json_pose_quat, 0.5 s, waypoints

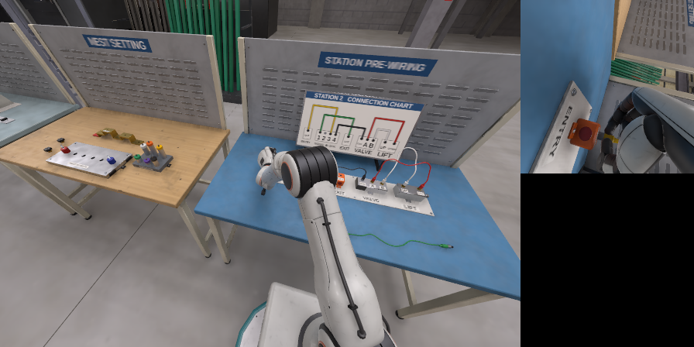R 811 296 64, 78 -46 -43, 54 84 7, 0, tips 23 51 154, 26 79 156, 9 64 89, -14 62 79, -31 59 72. Base. Camera 18 179 780, 67 19 -72, 27 -96 0
{"arm": {"position": [0.811, 0.296, 0.064], "rotation": [0.519, 0.255, 0.807, -0.120], "gripper": 0.000, "thumb": [0.023, 0.051, 0.154], "index": [0.026, 0.079, 0.156], "middle": [0.009, 0.064, 0.089], "ring": [-0.014, 0.062, 0.079], "little": [-0.031, 0.059, 0.072]}, "base": [0.000, 0.000, 0.000]}

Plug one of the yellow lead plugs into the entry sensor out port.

{"arm": {"position": [0.808, 0.293, 0.053], "rotation": [0.515, 0.254, 0.809, -0.122], "thumb": [0.029, 0.071, 0.144], "index": [0.031, 0.059, 0.144], "middle": [0.009, 0.064, 0.088]}, "base": [0.000, -0.001, 0.000]}
